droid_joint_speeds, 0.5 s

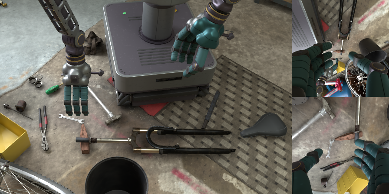R joints 54 94 -8 86 -13 -27 -32, 364 -459 177, 25 -3 -97, 95 -17 25, 117, tips 0 -80 232, 37 63 235, 0 65 235, -37 66 235. L joints 32 80 32 115 70 -37 84, 500 -14 514, 0 -29 -96, 100 -6 2, 59, tips 0 45 232, 37 -41 234, 0 -42 235, -37 -41 234. Torso joints 14. Camera 1372 -421 1402, -62 18 -76, 20 98 7

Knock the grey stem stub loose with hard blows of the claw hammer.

[0.05, 0.02, 0.02, 0.03, 0.13, -0.01, 0.09, 0.62, 0.000, 0.032, 0.001, 0.000, -0.035, 0.000, 0.000, -0.036, 0.000, 0.000, -0.036, 0.000, 0.00, 0.00, 0.00, 0.00, 0.00, 0.00, 0.00, 0.71, 0.000, 0.000, 0.000, 0.000, 0.000, 0.000, 0.000, 0.000, 0.000, 0.000, 0.000, 0.000, 0.000]
